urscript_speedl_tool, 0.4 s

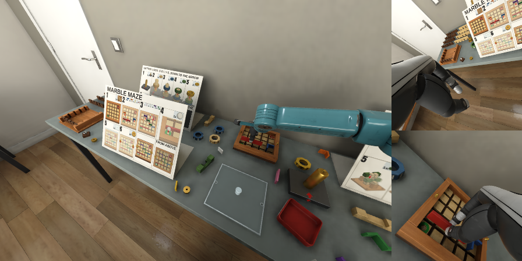R 263 436 443, 1 100 1, 49 -1 87, 0, tips 16 36 125, 17 53 126, 6 44 68. L -480 173 88, 0 100 0, 24 0 -97, 6, tips 15 -31 124, 16 -62 125, 6 -44 74. Base. Head -14 41. Camera 501, 0 66 75, 100 0 0

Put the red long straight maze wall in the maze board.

speedl(in_tool([-0.002, 0.002, 0.009, -0.08, 0.00, 0.09]), a=5) # right
rq_move(255) # right
set_thumb([0.000, 0.000, 0.000]) # right
set_index([0.000, 0.000, 0.000]) # right
set_middle([0.000, 0.000, 0.000]) # right
speedl(in_tool([0.000, 0.000, 0.000, 0.00, 0.00, 0.00]), a=5) # left
rq_move(237) # left
set_thumb([0.000, 0.000, 0.000]) # left
set_index([0.000, 0.000, 0.000]) # left
set_middle([0.000, 0.000, 0.000]) # left
set_base([0.000, 0.000, 0.000])
set_head([0.00, 0.00])
